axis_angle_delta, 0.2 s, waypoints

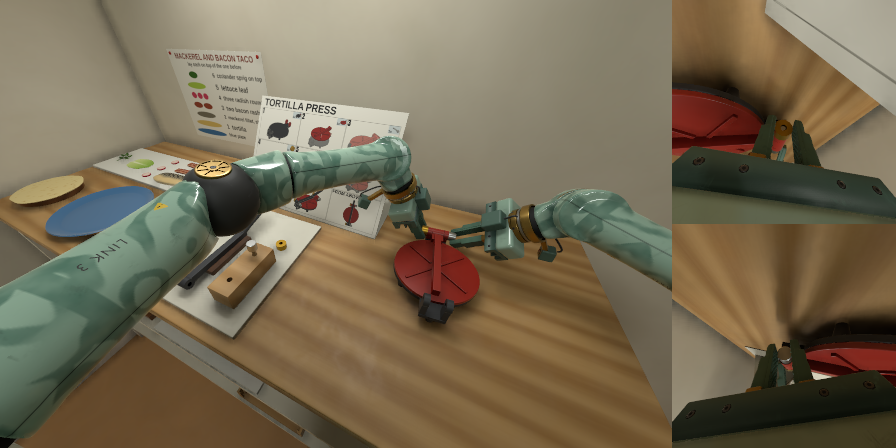R 640 -183 40, 38 60 -70, -91 14 -38, 19. L 652 -100 44, 15 -49 -86, 96 -14 25, 24. Base. Head 11 40. Camera 202 17 405, 76 15 -64, 19 -98 0

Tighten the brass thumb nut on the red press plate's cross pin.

right position: 0.0 0.1 -0.1; rotation: 0.13 0.99 0.00 19.0; gripper: 0.0
left position: 0.0 0.1 0.0; rotation: -0.16 -0.99 0.00 11.7; gripper: 0.0
base: 0.0 -0.1 -0.1
head: -0.1 0.0
